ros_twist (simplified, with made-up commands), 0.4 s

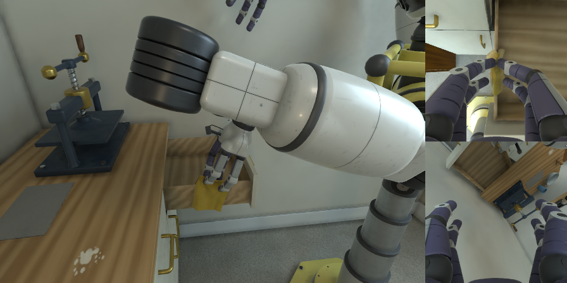R 654 86 1360, 39 42 -82, -20 91 37, 202, tips 29 -117 235, 29 116 235, -29 116 235, -29 -116 235. L 552 356 796, 29 30 -91, 71 -71 0, 1, tips 29 14 235, 29 -12 236, -29 -33 235, -29 33 235. Camera 82 948 1350, 56 -69 -46, -78 -62 -1

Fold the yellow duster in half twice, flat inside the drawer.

right_twist: {linear: {x: 0.000, y: 0.000, z: 0.000}, angular: {x: 0.00, y: 0.00, z: 0.00}}
right_gripper: {position: 0.202}
right_thumb: {thumb_x: 0.000, thumb_y: 0.000, thumb_z: 0.000}
right_index: {index_x: 0.000, index_y: 0.000, index_z: 0.000}
right_middle: {middle_x: 0.000, middle_y: 0.000, middle_z: 0.000}
right_ring: {ring_x: 0.000, ring_y: 0.000, ring_z: 0.000}
left_twist: {linear: {x: 0.001, y: -0.001, z: 0.005}, angular: {x: -0.10, y: 0.10, z: 0.00}}
left_gripper: {position: 0.000}
left_thumb: {thumb_x: 0.000, thumb_y: 0.000, thumb_z: 0.000}
left_index: {index_x: 0.000, index_y: 0.000, index_z: 0.000}
left_middle: {middle_x: 0.000, middle_y: 0.000, middle_z: 0.000}
left_ring: {ring_x: 0.000, ring_y: 0.003, ring_z: 0.000}
